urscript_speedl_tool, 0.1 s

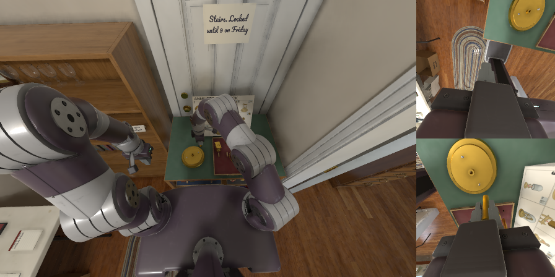R -58 750 452, 0 100 0, -9 0 100, 17. L -278 576 248, 0 100 1, 100 0 4, 0. Base. Camera 900, -1 84 54, 100 1 0

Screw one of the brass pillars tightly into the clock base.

speedl(in_tool([0.119, -0.033, -0.002, -0.01, 0.00, -1.50]), a=5) # right
rq_move(233) # right
speedl(in_tool([0.000, 0.000, 0.000, 0.00, 0.00, 0.00]), a=5) # left
rq_move(255) # left
set_base([0.000, 0.000, 0.00])
